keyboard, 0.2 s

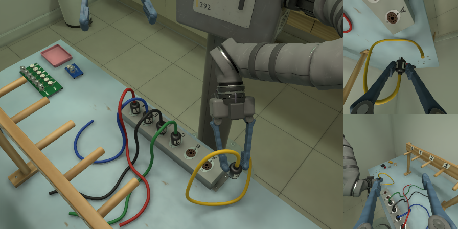R -111 340 529, 22 48 -85, -95 -9 -29, 124. L 144 629 359, 6 72 -69, 99 1 10, 30. Camera 786, -1 77 63, 100 1 0

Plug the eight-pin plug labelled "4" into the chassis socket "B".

L> a13 f19 w22 e1 x30
